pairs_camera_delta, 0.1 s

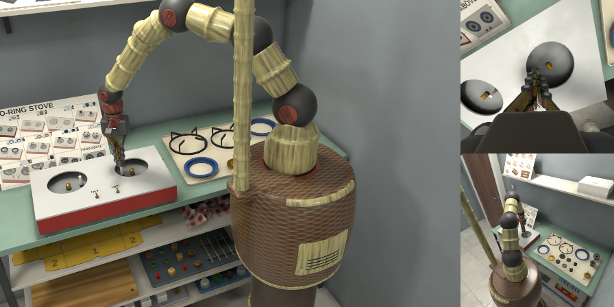R -410 24 1706, -1 84 54, 100 0 1, 0. Base. Camera 1079, 1 -84 -55

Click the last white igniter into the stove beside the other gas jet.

position x=+0 y=+1 z=+0 | base forward=+0 left=+0 turn_left=+0.0
